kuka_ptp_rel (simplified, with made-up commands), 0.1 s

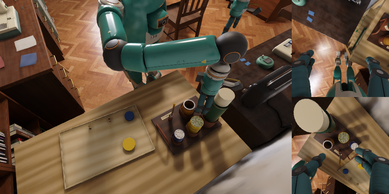R joints 94 65 -58 74 91 -104 100, 564 -321 267, 0 0 -100, 34 -94 1, 73, tips 0 -46 145, 12 44 147, -12 44 147. L joints 110 48 -68 89 -78 100 -23, 491 81 292, 0 -1 -100, 0 -100 1, 126, tips 0 75 145, 12 -74 147, -12 -74 147. Torso joints 458. Base. Camera 588 -661 742, -35 41 -84, 79 61 -3

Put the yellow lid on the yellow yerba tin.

R: PTP_REL {A1 -3.67, A2 3.50, A3 0.46, A4 2.94, A5 0.73, A6 2.22, A7 -0.92}
R: GRIP(75.9)
L: PTP_REL {A1 -0.50, A2 -0.19, A3 -0.21, A4 -0.18, A5 -0.12, A6 -0.26, A7 -0.20}
SET_torso({t1 1.8})
